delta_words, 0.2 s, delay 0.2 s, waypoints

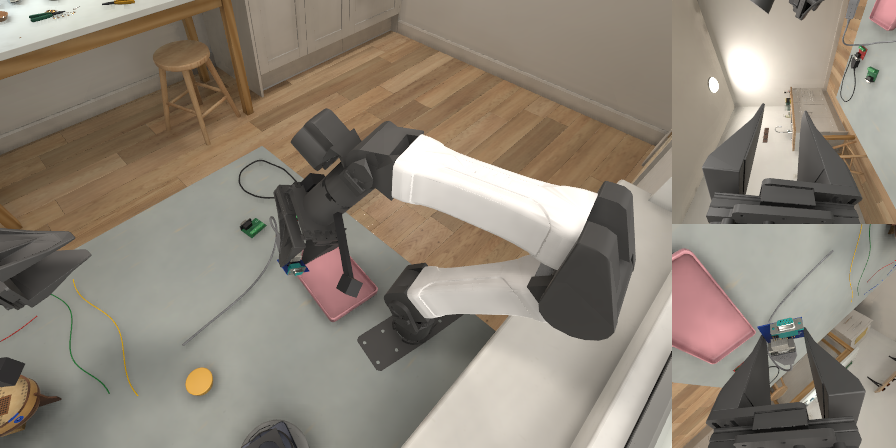R -65 503 325, -60 80 4, -73 -53 -43, 44. L -319 368 252, 63 0 78, -17 98 14, 44. Camera 639, 0 78 62, 100 0 0

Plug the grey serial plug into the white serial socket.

R right 40 down 50 away 20 tipaway 8 cw 7 tipright 12 close 10 L down 1 tipaway 0
